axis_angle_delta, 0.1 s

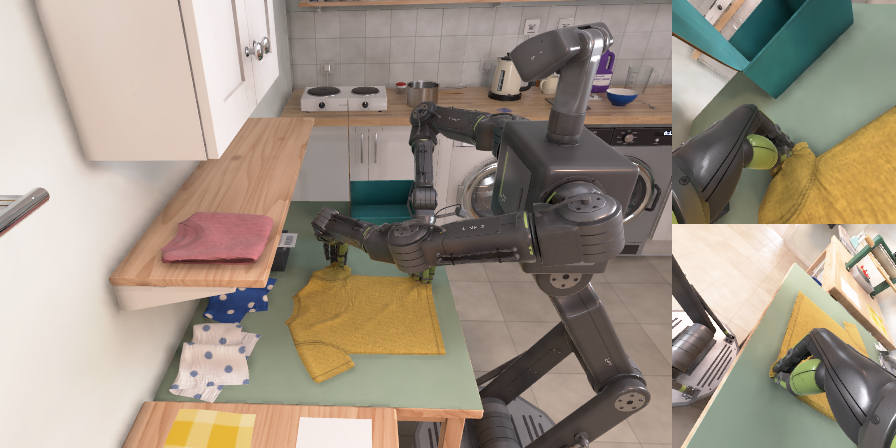R 245 -128 840, 0 -1 -100, 6 100 -1, 0, tips 14 39 125, 22 50 126, 6 50 126, -12 47 121, -27 49 109. L 487 -192 848, 0 1 -100, 14 99 1, 0, tips 14 -44 124, 21 -51 126, 3 -46 125, -12 -47 122, -27 -49 109. Base. Camera 439 893 1625, 5 -86 -51, -100 -4 -3

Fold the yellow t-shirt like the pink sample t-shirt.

right position: 0.0 0.0 0.1; thumb: 0.7 4.1 -2.2; index: -0.3 -2.2 -1.1; middle: -0.1 -1.2 -0.6; ring: 0.0 0.0 0.0; little: 0.0 0.0 0.0
left position: 0.0 0.1 0.0; thumb: 0.7 -3.7 -2.2; index: -0.2 2.4 -1.2; middle: 0.3 1.0 -0.6; little: 0.0 0.0 0.0
base: 0.0 0.0 0.0
